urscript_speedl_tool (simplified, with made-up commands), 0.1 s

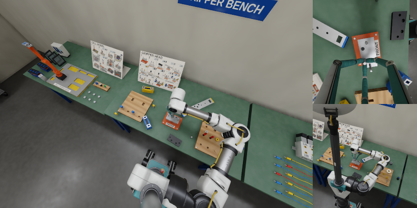R 124 876 369, -1 100 1, -91 0 -41, 8, tips 0 -11 199, 9 5 199, -9 5 199. Base. Camera 972, 0 88 47, 100 0 0

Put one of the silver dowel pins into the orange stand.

speedl(in_tool([-0.005, -0.003, 0.029, 0.00, 0.00, 0.00]), a=5)
rq_move(255)
set_thumb([0.000, 0.000, 0.000])
set_index([0.000, 0.000, 0.000])
set_middle([0.000, 0.000, 0.000])
set_base([0.000, 0.000, 0.00])
